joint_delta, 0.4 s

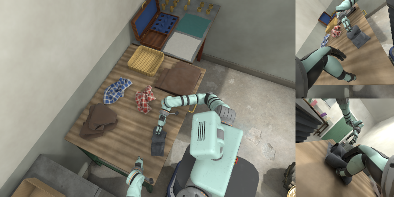R joints 25 47 -23 111 128 -71 -46, 398 -105 824, -2 54 -84, -3 84 54, 32, tips 13 16 104, 18 60 105, 4 62 105. L joints 59 82 -52 137 94 -57 24, 390 161 892, 0 0 -100, -47 88 0, 58, tips 13 -4 105, 17 -75 106, 4 -75 105. Torso joints 187. Base. Camera 175 356 2148, 27 -43 -86, -89 -45 -5

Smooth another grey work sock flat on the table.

R488485508484520495470488t500506500i500492500m500492500 L500500500500500500500499t500500500i500500500m500500500 B500500500
